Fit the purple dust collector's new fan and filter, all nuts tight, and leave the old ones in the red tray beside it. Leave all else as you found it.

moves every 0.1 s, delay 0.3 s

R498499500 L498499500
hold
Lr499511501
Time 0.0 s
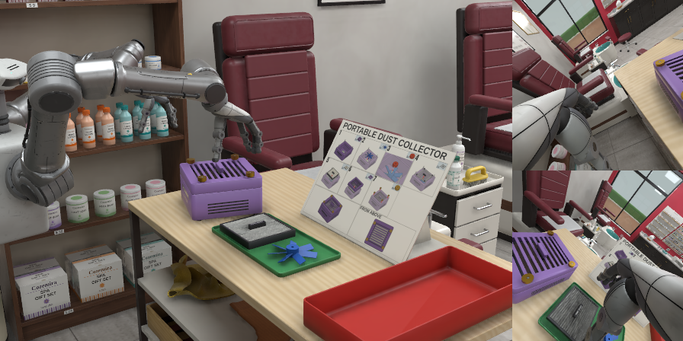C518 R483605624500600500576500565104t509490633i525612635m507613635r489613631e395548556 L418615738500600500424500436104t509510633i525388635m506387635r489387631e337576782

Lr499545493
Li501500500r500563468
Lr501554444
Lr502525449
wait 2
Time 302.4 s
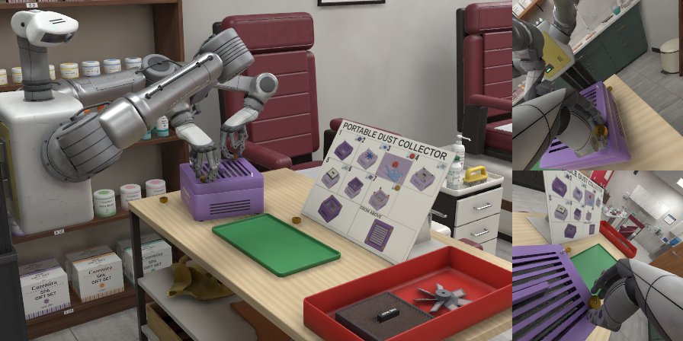C518 R461630655499600500578500438028t515529634i526574636m506573635r489545561e479541608 L482631709502600499588499547017t516465634i525431635m507431635r489457565e423568711

R499500499500444500500t501504500i500493499m500496500e521493459 L499498500501556500500t501487496r500499498
R499500499501447500500m500496500 L499498500501554500500t501486496
R499500499501454500500t501504500i500496500m500496500 L499498500501546500500t501487496r500498499
R499500499501465500500t500499500i500499500m500496500 L499498500500534500500t501487496i500503499
R500499499501482501500t500499500i500501500m500498500 L499498501500517500500t501486496
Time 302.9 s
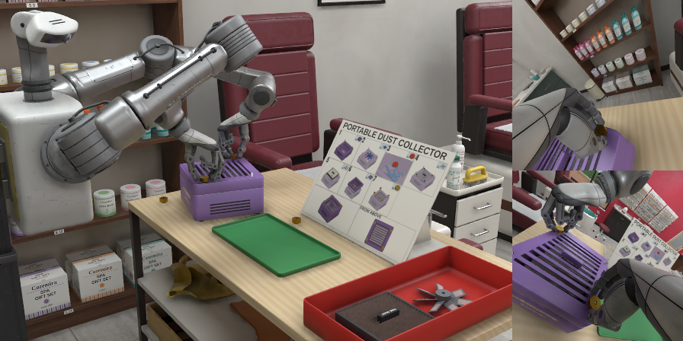C518 R461631655500600499593500536025t515530634i525570635m506571635r489543571e485533593 L481631709501600500585499447018t516466634i525432635m507432635r489455561e423553705

R499499500501495501500t500505499i499498499m500499499r500500499 L498498501500505500500t501486496
Rt501510498i499495499m500497498r500500497 Lt501486496
Rt501508498i499496499 Lt501486496
Rt500508498r500500497 Lt501486496
Rt500508498r500500497 L498499500500500500500t501486496
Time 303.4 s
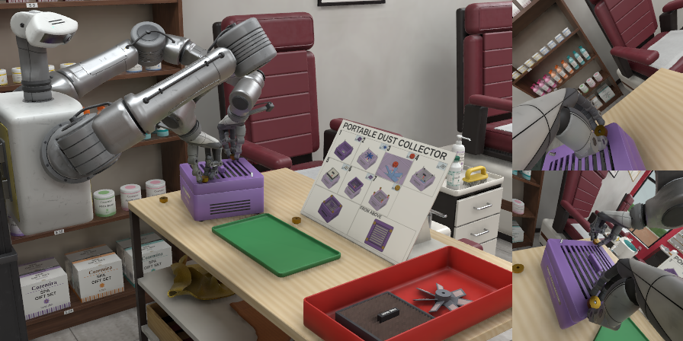C518 R461631655500600500563500577021t515531634i526568635m506568635r489544571e492534579 L481631709500600500547500412018t516466634i526433635m507432635r489453560e418545707

Rt500509498i500496499m500496499r500500497 Lt501486496
Rt500509498r500500497 Lt501486496i499504499
Rt500509498r500501497 Lt501486496
Rt500509498i499496499r500501497 Lt501487496m500505498
R499500500500505500500t500508498r500501497 L499499500500493499500t500494498i500502499m500502499
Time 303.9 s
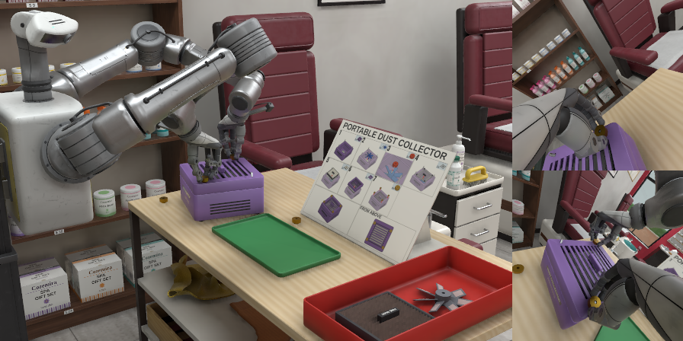C518 R461631655500600500564500577018t516533634i525567635m506567635r489544566e492534579 L481631709500600500546500411018t516466634i526432635m507433635r489453560e418544707

R499500500500512500500t500508498r500501497 L499498501500485499500t500501500i501500500m500499500
R499500500499526500500t500508498m500497499 L499498501500472499500i500499500
R498500500499542500500t500509498r500501499e483501540 L499498501499457500500m500499500
R498500501500552500500t500510498m500496499 L499498500499448500500t500499500i499498500m500499500
R499500501500554500500t500511497i499495498m500495498 L499499500500445500500t500500499i500498500m500498500
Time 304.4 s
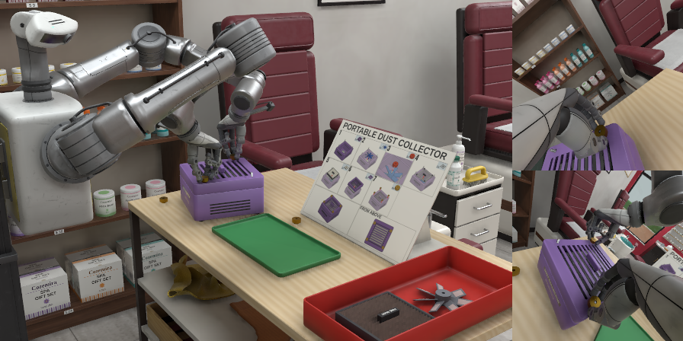C518 R461631655500600501570500572018t516533634i526567635m506567635r489545562e491534581 L481631709500600501554500416019t516468634i526433635m507432635r489453560e419546707

R499500500499554499500t500511497e482511538 L499500499500445500500t500502499i500496500m500496500
R498500500499554499500t500511497i499495499 L499500498499445499500
R498500500499555500500t500511496 L498500499499445499500t500502500i500498500
R499500500499555500500t500511497 L498500499499445500500t500501501i500499500m500498500r500502505
R499500499499554500500t500510497i499494498 L498500499499445500500t500501501m500499500r500503507
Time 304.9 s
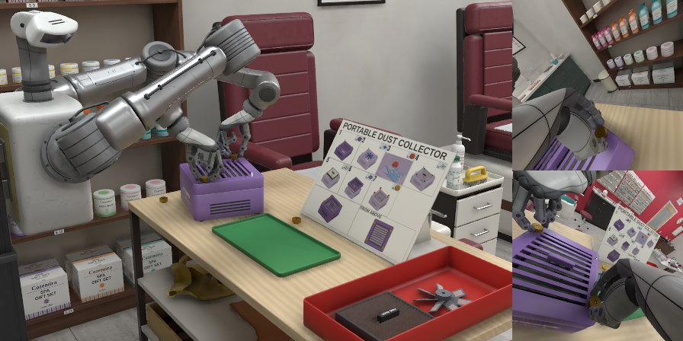C518 R461631655499600501600501491018t516533634i526566635m506567635r489546561e482536601 L482630710500600501599500489024t515469633i526430635m507429635r489453560e426560705

R499500499500554500500t500510497e504520508 L498500499499444500500t500501501m500501500r500502508e474508529
R499500499500555500500t500510497 L498500499499444499500t500498500i500503500m500505500r500501507
R499500499500554501500t500510497 L498499498499444499500t501495500
R499500499500549501500t499509497 L499498498498449499500i500504500m500505500
R499500499500542501500t499509498 L499498498498457499500t501496500i500504500m500500499
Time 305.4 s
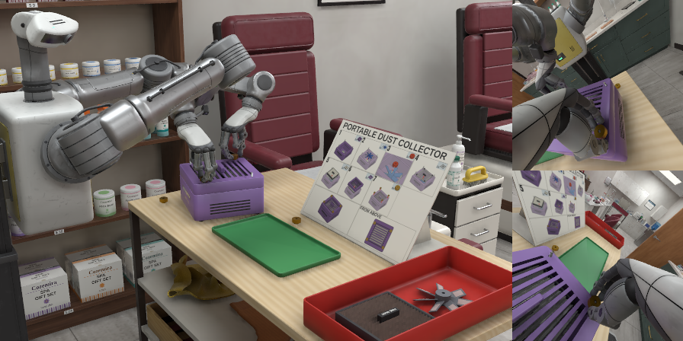C518 R461631655500600500546500411017t516534634i526567635m507567635r489546561e481546610 L481631710500600502563499578029t515472634i526427635m507427635r489456567e418569717

R499499499501523500500t500504499i499497499m500498499 L499498499498475499500t501496500i500499500
R499498498501500500500t500501500i500501500m500501500 L499498499498498499500t500499500i499500500m500502500
R499498499501477501500t500500499e491494509 L499498499498522499500t500494498i499502499m500505499r500500499
R499498499500458501500t500500499i500501500m500501500 L500499498499541500500t501490497i499505499m499507498r500500497
R499498498500447500500t500499500i500501500m500501500e481478512 L500499498500551500500t501489496i499507498m499507497
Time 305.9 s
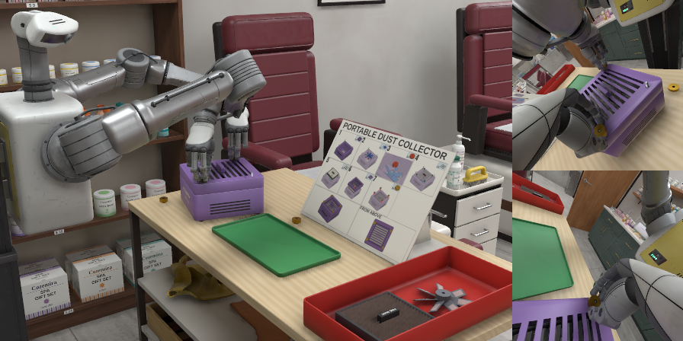C518 R461631655500600500470500405018t516534634i526567635m507567635r489546561e487553606 L481631710499600502489498599021t516468634i526431635m507430635r489456571e399566731

R500498498500445499500t500498500i500501500m500502500e479470508 L499499498501554501500t500490497r500500497
R499497499500445499500t499496501i500503500m500504500 L499498498502554501500t500491497r500500497
R499497499500445499500t500497500 L499498498502554501500t500491497r500500497
R500498499500445499500r500499502e499480488 L499498498501554501500t500490498r500500497
R500499499500445499500t500499500i500501500r500498505 L498498498502554501500t500490498i500505499r500499497
